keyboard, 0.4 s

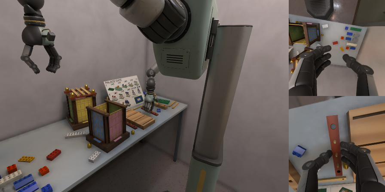R 66 541 1134, 1 100 -1, -71 0 -70, 20, tips 0 -20 145, 23 17 147, 0 17 147, -23 18 146. L -378 112 567, 0 100 1, -57 0 -82, 31, tips 0 25 145, 23 -23 147, 0 -23 147, -23 -24 147. Base. Camera 604, 1 34 94, 100 -4 0

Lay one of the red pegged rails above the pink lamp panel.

R> a33 r55 s55 q13 j1 x15 L> x1
